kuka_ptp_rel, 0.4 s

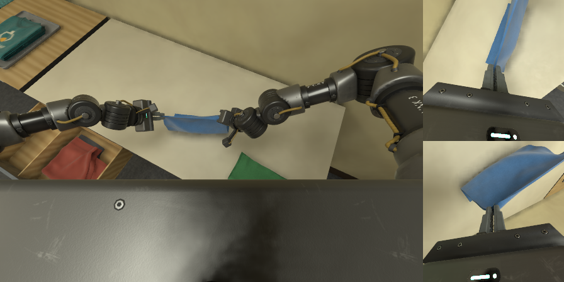R joints 72 22 -118 110 -21 -52 -19, 490 -47 357, 52 35 -78, 9 88 46, 4. L joints 50 51 -84 110 -26 -31 24, 506 207 356, 47 -42 -78, -87 -6 -49, 4. Torso joints 944. Base. Head 0 66. Camera 109 0 996, 41 0 -91, 0 -100 0

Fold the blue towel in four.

R: PTP_REL {A1 -4.15, A2 -2.36, A3 -1.95, A4 0.44, A5 2.04, A6 -7.24, A7 -1.32}
R: GRIP(7.0)
L: PTP_REL {A1 -5.79, A2 0.79, A3 -1.42, A4 2.37, A5 7.66, A6 -5.57, A7 -6.61}
L: GRIP(6.1)
